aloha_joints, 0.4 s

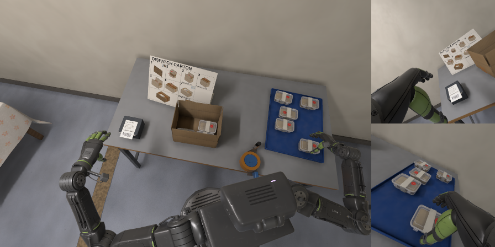R joints 117 133 -111 102 83 -55 7, 230 -621 882, 14 22 -97, 84 -55 0, 90, tips 15 -6 124, 21 99 126, 4 99 125, -13 100 122, -27 98 106. L joints 17 71 22 99 95 -72 -18, 465 442 1123, 38 -18 -91, -82 38 -42, 96, tips 15 13 123, 21 -105 124, 4 -106 125, -13 -107 122, -28 -104 102. Torso joints 400. Base. Camera 74 190 1977, 41 -13 -90, -31 -95 0
[0.294, 1.241, 0.381, 1.733, 1.657, -1.255, -0.308, 1.00, 0.015, 0.013, 0.123, 0.021, -0.105, 0.124, 0.004, -0.106, 0.125, -0.013, -0.107, 0.122, -0.028, -0.104, 0.102, 2.034, 2.329, -1.940, 1.781, 1.453, -0.953, 0.116, 0.93, 0.015, -0.006, 0.124, 0.021, 0.099, 0.126, 0.004, 0.099, 0.125, -0.013, 0.100, 0.122, -0.027, 0.098, 0.106, 0.400, 0.000, 0.000, 0.000]

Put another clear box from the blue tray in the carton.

[0.292, 1.239, 0.383, 1.734, 1.655, -1.255, -0.309, 1.00, 0.015, 0.012, 0.123, 0.021, -0.105, 0.124, 0.004, -0.106, 0.125, -0.013, -0.107, 0.122, -0.028, -0.104, 0.102, 2.083, 2.344, -2.054, 1.737, 1.427, -0.875, 0.074, 0.80, 0.015, 0.003, 0.124, 0.021, 0.091, 0.126, 0.004, 0.090, 0.125, -0.013, 0.091, 0.122, -0.027, 0.090, 0.109, 0.401, 0.000, 0.000, 0.000]
